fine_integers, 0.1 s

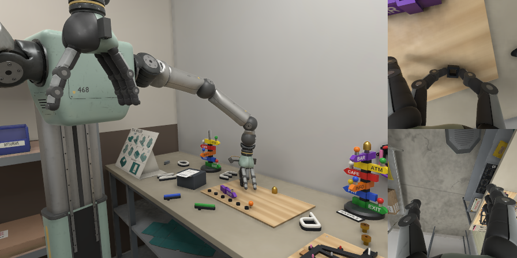R 444 -195 486, 0 0 -100, 0 100 0, 126, tips 0 -75 145, 23 74 147, 0 74 147, -23 74 147. L 272 685 26, -10 -10 -99, -73 68 1, 20, tips 0 21 145, 23 -101 130, 0 -17 146, -23 -101 131. Base. Camera 880 -448 485, -63 77 -13, 78 63 -4
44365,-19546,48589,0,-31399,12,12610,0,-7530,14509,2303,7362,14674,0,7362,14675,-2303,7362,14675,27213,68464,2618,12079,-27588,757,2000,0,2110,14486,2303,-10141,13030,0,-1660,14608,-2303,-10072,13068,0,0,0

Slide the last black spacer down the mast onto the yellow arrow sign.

44379,-19540,48588,0,-31408,-1,12610,0,-7528,14510,2303,7360,14675,0,7360,14675,-2303,7360,14675,27300,68378,2520,12063,-27604,814,398,0,840,14003,2303,-9548,13535,0,119,13851,-2303,-9472,13568,7,2,-4
